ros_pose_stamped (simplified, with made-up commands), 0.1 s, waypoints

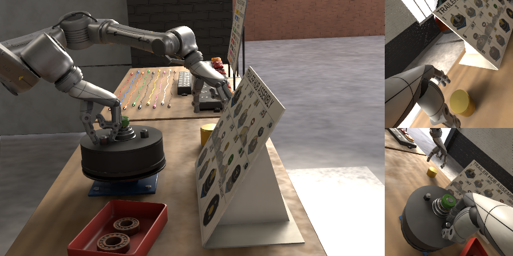R 558 -39 137, 0 -1 -100, 95 32 -1, 9, tips 16 33 135, 16 69 136, 7 47 80, -11 43 71. L 818 275 102, -1 0 -100, -88 48 1, 88, tips 10 1 134, 26 -103 135, 7 -103 136, -11 -43 71. Base. Camera 790 -1103 487, -2 95 -30, 100 1 -4
right_pose: {position: {x: 0.5578, y: -0.0394, z: 0.1370}, orientation: {x: 0.582, y: 0.813, z: -0.006, w: 0.002}}
right_gripper: {position: 0.0091}
right_thumb: {thumb_x: 0.0156, thumb_y: 0.0326, thumb_z: 0.1346}
right_index: {index_x: 0.0165, index_y: 0.0688, index_z: 0.1358}
right_middle: {middle_x: 0.0068, middle_y: 0.0472, middle_z: 0.0796}
right_ring: {ring_x: -0.0108, ring_y: 0.0434, ring_z: 0.0708}
left_pose: {position: {x: 0.8177, y: 0.2754, z: 0.1022}, orientation: {x: 0.509, y: -0.861, z: -0.002, w: 0.002}}
left_gripper: {position: 0.0882}
left_thumb: {thumb_x: 0.0101, thumb_y: 0.0012, thumb_z: 0.1337}
left_index: {index_x: 0.0256, index_y: -0.1032, index_z: 0.1353}
left_middle: {middle_x: 0.0069, middle_y: -0.1034, middle_z: 0.1356}
left_ring: {ring_x: -0.0108, ring_y: -0.0434, ring_z: 0.0713}
base: {forward: 0.0000, left: 0.0000, turn_left: 0.000}

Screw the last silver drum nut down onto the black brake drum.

right_pose: {position: {x: 0.5579, y: -0.0393, z: 0.1374}, orientation: {x: 0.553, y: 0.834, z: 0.000, w: -0.001}}
right_gripper: {position: 0.0056}
right_thumb: {thumb_x: 0.0156, thumb_y: 0.0366, thumb_z: 0.1336}
right_index: {index_x: 0.0167, index_y: 0.0655, index_z: 0.1355}
right_middle: {middle_x: 0.0067, middle_y: 0.0474, middle_z: 0.0800}
right_ring: {ring_x: -0.0108, ring_y: 0.0434, ring_z: 0.0712}
left_pose: {position: {x: 0.8182, y: 0.2761, z: 0.1016}, orientation: {x: 0.507, y: -0.862, z: -0.002, w: -0.002}}
left_gripper: {position: 0.0885}
left_thumb: {thumb_x: 0.0098, thumb_y: 0.0014, thumb_z: 0.1336}
left_index: {index_x: 0.0255, index_y: -0.1036, index_z: 0.1352}
left_middle: {middle_x: 0.0069, middle_y: -0.1036, middle_z: 0.1356}
left_ring: {ring_x: -0.0108, ring_y: -0.0434, ring_z: 0.0714}
base: {forward: 0.0002, left: -0.0002, turn_left: 0.000}
